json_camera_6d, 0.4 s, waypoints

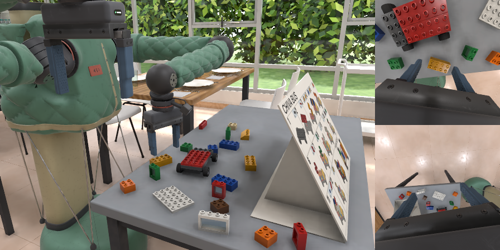R -146 -58 455, 2 95 32, -94 -9 32, 107. L -68 68 903, 3 95 32, -74 23 -63, 75. Base. Camera 1154, -2 -95 -32
{"right": {"position": [-0.146, -0.058, 0.455], "rotation": [-0.327, 0.312, -0.892, -0.945, -0.088, 0.315], "gripper": 0.107}, "left": {"position": [-0.068, 0.068, 0.903], "rotation": [0.667, 0.221, -0.711, -0.744, 0.233, -0.626], "gripper": 0.075}, "base": [0.000, 0.000, 0.000]}

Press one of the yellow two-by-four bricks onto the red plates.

{"right": {"position": [-0.146, -0.057, 0.455], "rotation": [-0.327, 0.312, -0.892, -0.945, -0.088, 0.315], "gripper": 0.107}, "left": {"position": [-0.084, 0.074, 0.912], "rotation": [0.605, 0.240, -0.759, -0.796, 0.214, -0.566], "gripper": 0.075}, "base": [0.000, 0.000, 0.000]}
